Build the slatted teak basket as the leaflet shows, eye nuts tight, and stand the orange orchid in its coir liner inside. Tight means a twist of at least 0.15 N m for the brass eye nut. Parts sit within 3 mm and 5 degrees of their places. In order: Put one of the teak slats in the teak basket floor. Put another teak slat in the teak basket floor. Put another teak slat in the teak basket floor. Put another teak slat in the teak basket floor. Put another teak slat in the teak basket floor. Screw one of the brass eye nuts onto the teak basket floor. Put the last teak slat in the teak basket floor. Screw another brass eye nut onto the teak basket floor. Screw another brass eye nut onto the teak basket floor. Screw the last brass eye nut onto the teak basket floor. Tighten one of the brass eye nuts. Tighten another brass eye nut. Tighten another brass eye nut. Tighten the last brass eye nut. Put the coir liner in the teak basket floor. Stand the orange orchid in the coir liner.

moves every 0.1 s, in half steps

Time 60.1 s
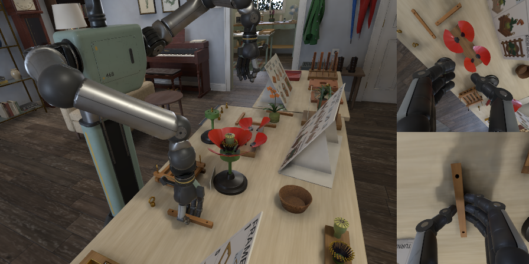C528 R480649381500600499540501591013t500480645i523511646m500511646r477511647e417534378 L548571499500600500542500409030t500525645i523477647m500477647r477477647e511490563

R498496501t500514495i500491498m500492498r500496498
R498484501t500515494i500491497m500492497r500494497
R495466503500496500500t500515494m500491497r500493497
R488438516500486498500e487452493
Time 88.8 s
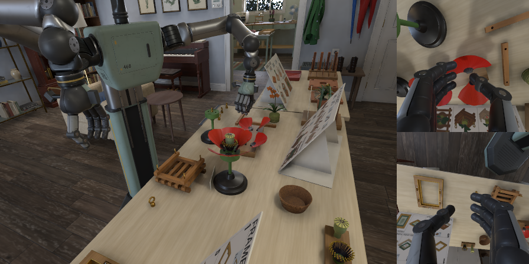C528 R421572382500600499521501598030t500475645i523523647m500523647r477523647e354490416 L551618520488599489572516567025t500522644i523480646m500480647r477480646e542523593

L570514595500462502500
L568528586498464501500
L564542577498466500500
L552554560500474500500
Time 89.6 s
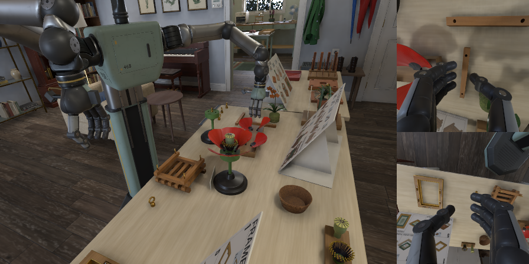C528 R421573382500600499521502598030t500475645i523523647m500523647r477523647e355490416 L570636542491598484547518586025t500522644i523480646m500480647r477480646e537532607

hold
hold
hold
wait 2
L497498497
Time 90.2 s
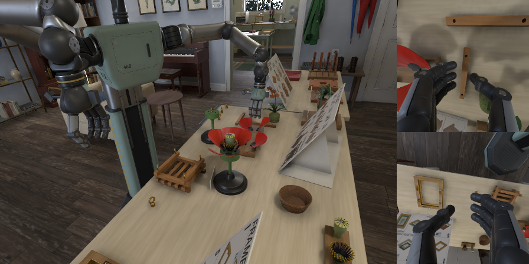C528 R421573382500600499521502598030t500475645i523523647m500523647r477523647e355490416 L569636541491598484547518586025t500522644i523480646m500480647r477480646e537532607

hold
hold
hold
L498504500
L498512500
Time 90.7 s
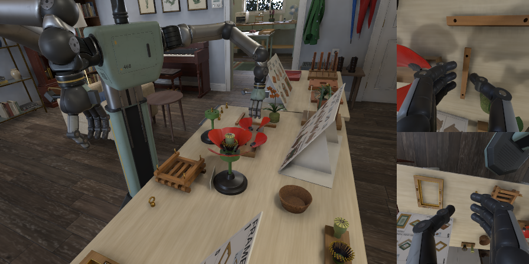C528 R421573382500600499521502598030t500475645i523523647m500523647r477523647e355490416 L569636541491598484548518586025t500522644i523480646m500480647r477480646e537532607

L496526499
L494536499
L496536499e506516485
L498530501i500501500m500502500r500501500e505518489
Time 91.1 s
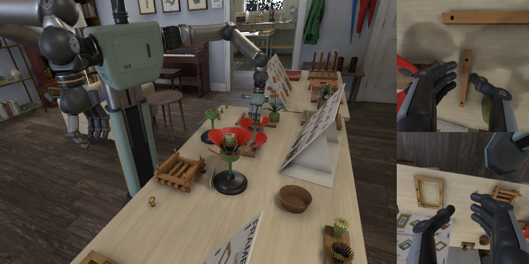C528 R421573382500600499521502598030t500475645i523523647m500523647r477523647e355490416 L569643540491598484548518586025t500522644i523480646m500480647r477480646e538534604

L498522501t500497500i500505500m500505500r500504500
L498512500
Lt500497501i500505500m500505500r500504501
Lt500497501i500505500m500505500r500504500
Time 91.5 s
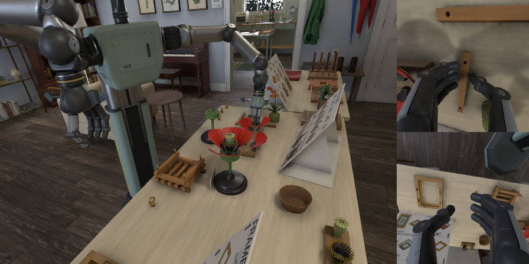C528 R421572382500600498521502598030t500475645i523523647m500523647r477523647e355490416 L569647541491598484547518586018t500520644i523484646m500484647r477483646e539535603

Lt500497501i500505500m500505500r500504500
Lt500496501i500505500m500505500r500505500
Lt500501500i500505500m500501500r500505500
Li500501500r500505500
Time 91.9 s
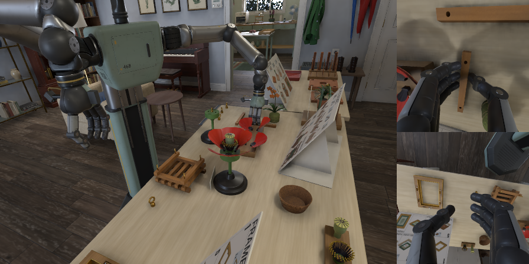C528 R421573382500600499521502598030t500475645i523523647m500523647r477523647e355490416 L569646541492598484547518586013t500518645i523488647m500488647r477488647e539535603

Lt500496499i500502499m500503499r500501499
Lt500490497i500504498m500506498r500503498
Lt500484494i500507497m500508497r500505497
Lt500484494m500508497r500506497
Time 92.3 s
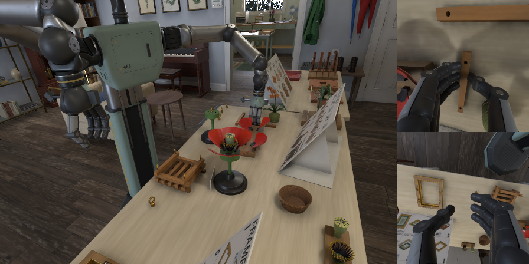C528 R421573382500600499521502598030t500475645i523523647m500523647r477523647e355490416 L569647541492598484547518586010t500517644i523489647m500489647r477488646e539536603

L496500501i500507497r500507497
L496486501t500486495
L496468501
L487438501498502500500
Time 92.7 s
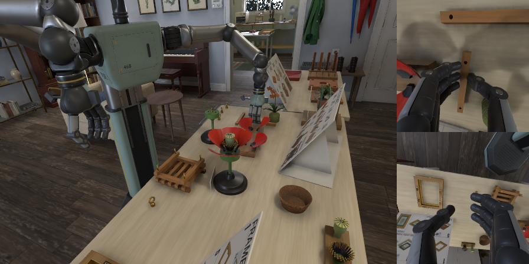C528 R421573382500600499521502598030t500475645i523523647m500523647r477523647e355490416 L569642541491598484548518586010t500516644i523489646m500489647r477488646e538535605

L475412502
L469396493
L464392477
L458402451502504500500
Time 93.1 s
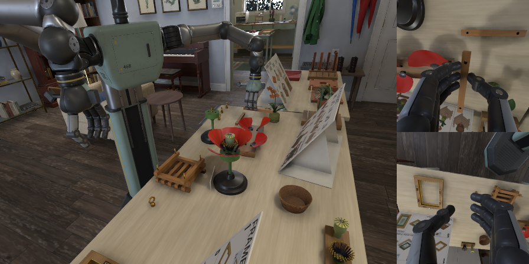C528 R421572382500600498521502598030t500475645i523523647m500523647r477523647e354490416 L562621538492598483548519585010t500516644i523489646m500489647r477488646e534532612

L451422431504510501500
L445448411502512500500
L439474403502514500500e535474422
L432488398502516499500e535470404
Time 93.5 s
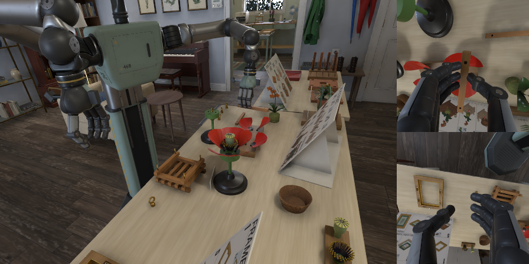C528 R421573382499600499521502598030t500475645i523523647m500523647r477523647e355490416 L550611518491599486557516581010t500516644i523489646m500489647r477488646e540528601

L431494399502514499500
L429500401502514500500
L428502403500512500500
L423504408500512498500e511486392
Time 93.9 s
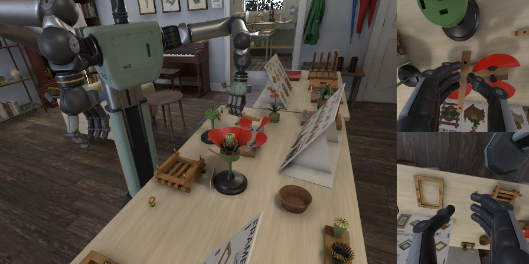C528 R421573381500600499521502598030t500475645i523523647m500523647r477523647e354490416 L535612497490599489564514575010t500516644i523489646m500489647r477488646e545524579

L419502415500512498500
L410502427500512498500
L406504445500510500500
L415502459500510500500
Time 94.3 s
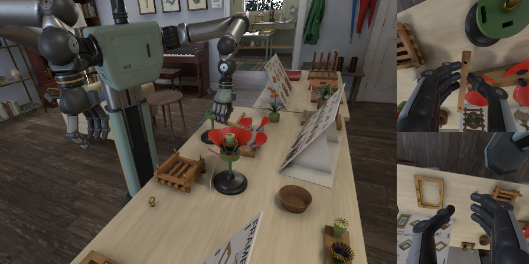C528 R421573381500600499521501598030t500475645i523523647m500523647r477523647e354490416 L516613482491599491571513570010t500516644i523489646m500489647r477488646e545522558

L428502473500508500500
L452500485
L471500493498502500500e493494476
L486500497
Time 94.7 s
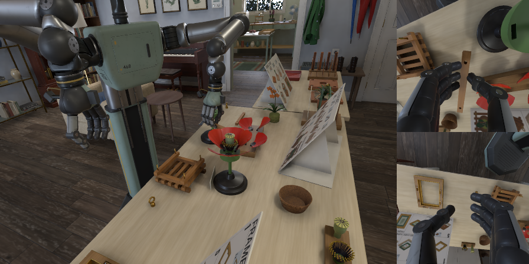C528 R421573381500600499521501598030t500475645i523523647m500523647r477523647e354490416 L507613479491599492573512567010t500516645i523489646m500489647r477488646e544522548

hold
hold
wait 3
L501498504
Lm500509496
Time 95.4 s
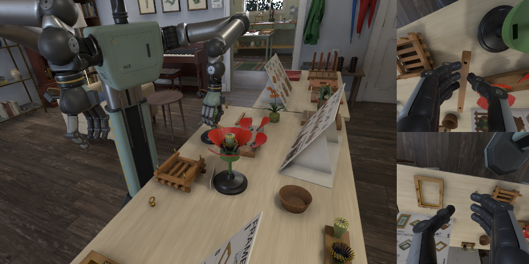C528 R421573381500600499521501598030t500475645i523523647m500523647r477523647e354490416 L506613479491599491573513567010t500516645i523489646m500489647r477488646e544522548

hold
hold
B500497503
B499489511
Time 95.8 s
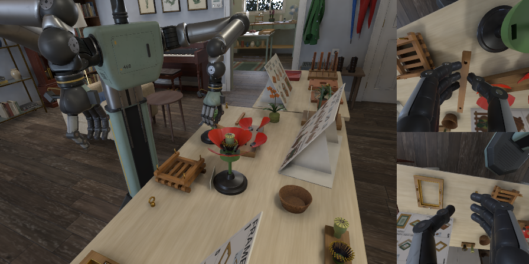C528 R421573381500600499521502598030t500475645i523523647m500523647r477523647e354490415 L507613479491599491573513567010t500517645i523489646m500489646r477488646e543522548

B499477522
B499464533
B498454541
B498445550
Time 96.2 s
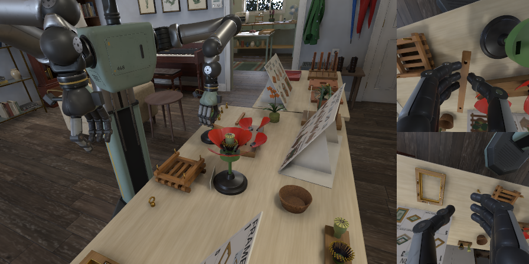C528 R425572375500600498512502599030t500475645i523523647m500523647r477523647e355490403 L501613480491599490566513574010t500517645i523489646m500489646r477488646e531522552

B499441555
L500500502 B499438557
B499439557
B499440557
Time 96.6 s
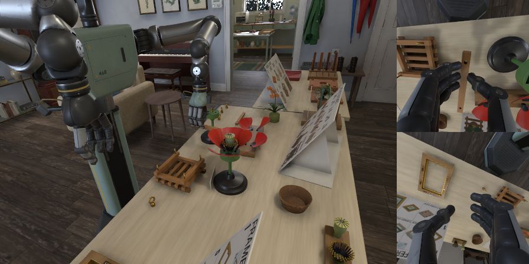C528 R433573363500600499495501600030t500475645i523523647m500523647r477523647e360490379 L490614479494599489553513584010t500517645i523489646m500489646r477488646e508522556

B499445552
B499453544
B499462534
B499473525
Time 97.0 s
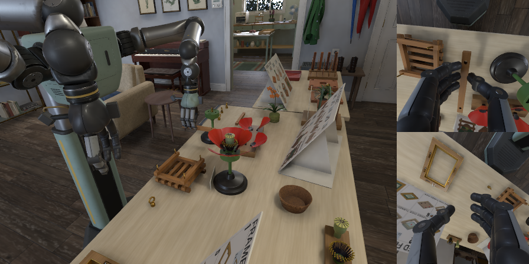C528 R441573354500600499482501598030t500475645i523523647m500523647r477523647e367490361 L482613477495599489541512590010t500517645i523489646m500489646r477488646e490522556

B499486513
hold
hold
hold
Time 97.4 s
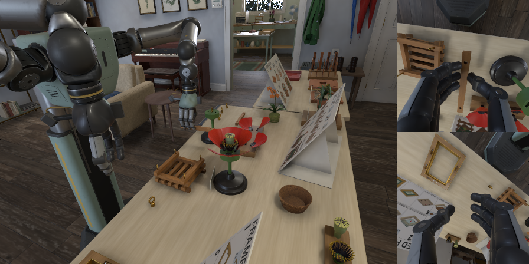C528 R443573353500600499479501598030t500475645i523523647m500523647r477523647e368490358 L481614478495599488539513591010t500517645i523489646m500489646r477488646e486522557

hold
hold
hold
hold
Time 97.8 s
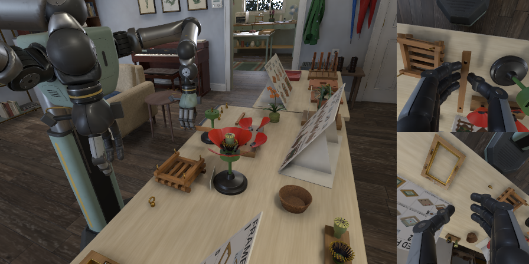C528 R443573353500600499479501598030t500475645i523523647m500523647r477523647e368490358 L481613477495599488539513591010t500517645i523489646m500489646r477488646e487522556

hold
hold
L492498490500502500500
L483498475
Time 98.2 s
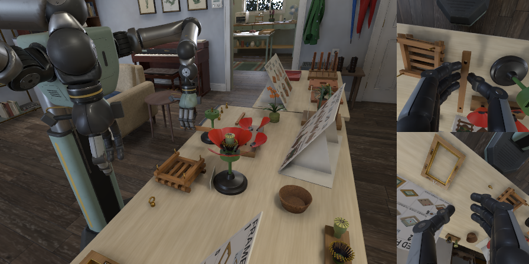C528 R443573354500600499479502598030t500475645i523523647m500523647r477523647e368490358 L481613477495599488539513591010t500517645i523489646m500489646r477488646e487522555

L472498452500506500500
L461498431500508498500
L457504420502510499500
L459514420502510499500e501504402
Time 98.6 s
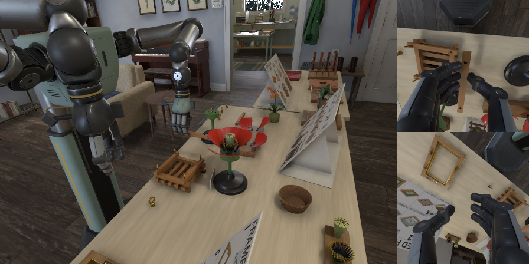C528 R443573353500600498479502598030t500475645i523523647m500523647r477523647e368490358 L474614463495599490545511589010t500517645i523489646m500489646r477488646e488522539

L475528443500506500500
L490538465
L499536487498502500500
L500524500
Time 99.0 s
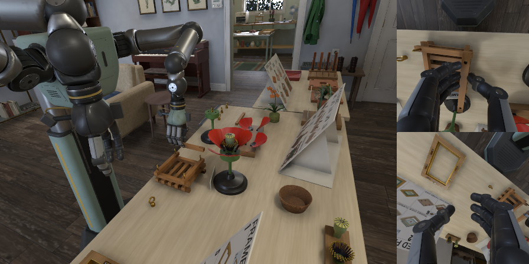C528 R443573353500600499479501598030t500475645i523523647m500523647r477523647e368490358 L470621454495599490547511587010t500517645i523489646m500489646r477488646e488526528

L499512504
hold
hold
hold
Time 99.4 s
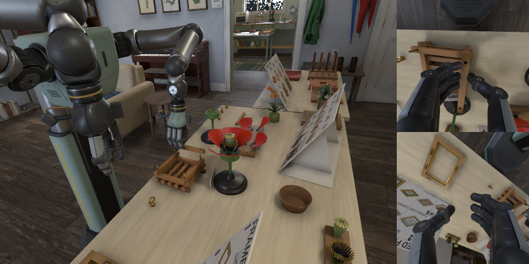C528 R443573353500600499479501598030t500475645i523523647m500523647r477523647e368490358 L470623454495599490548511587010t500517645i523489646m500489646r477488646e488527528

hold
hold
L499504498500500502500
L497510493499498504500
L497508495
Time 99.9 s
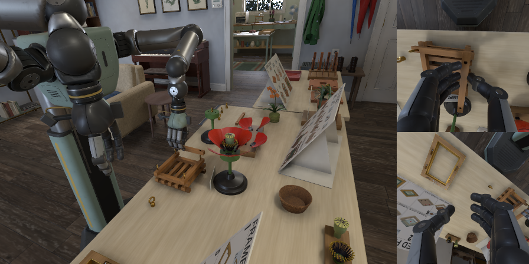C528 R443573353500600499479501598030t500475645i523523647m500523647r477523647e368490358 L470624453494599490547512587010t500517645i523489646m500489646r477488646e488528528

L498502500
L498502501
L497506503
L497508503
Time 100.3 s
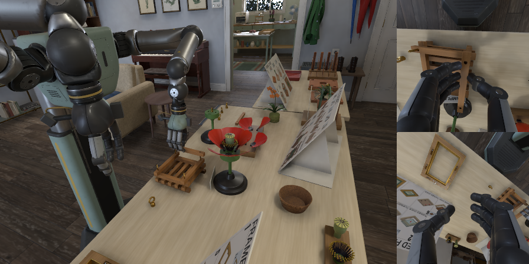C528 R443573353500600499479501598030t500475645i523523647m500523647r477523647e368490358 L470625452493599490547512588010t500517645i523489646m500489646r477488646e488529527

L500508502
L500504502
hold
hold
L500500502
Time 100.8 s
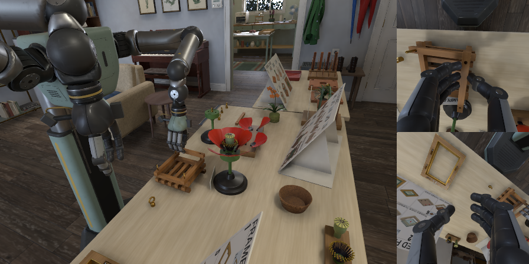C528 R443573353500600499479501598030t500475645i523523647m500523647r477523647e368490358 L470626452493599490547512588010t500517645i523489646m500489646r477488646e488530527

L500504502
L500512502
L500516502
L500516502
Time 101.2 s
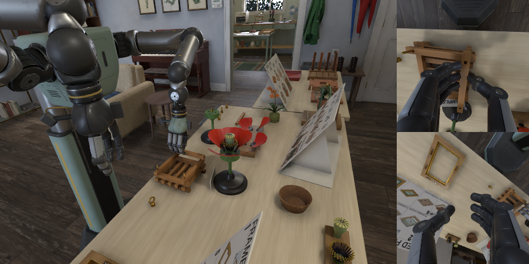C528 R443573353500600499479501598030t500475645i523523647m500523647r477523647e368490358 L470629452493599490547512588010t500517645i523489646m500489646r477488646e488532527

L498514501
L498510501
L500506502
hold
